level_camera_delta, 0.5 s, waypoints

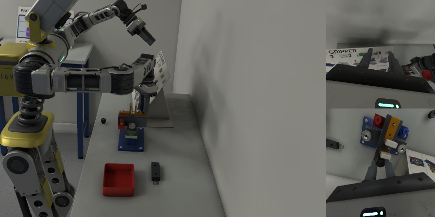R -27 663 1424, 0 100 0, -56 0 83, 22. L -18 432 1667, 75 64 -14, -19 0 -98, 45. Base. Camera 821, 4 42 91, 100 -8 0

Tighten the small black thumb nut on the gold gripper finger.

R499500500500625500478 L500500501 B500500500
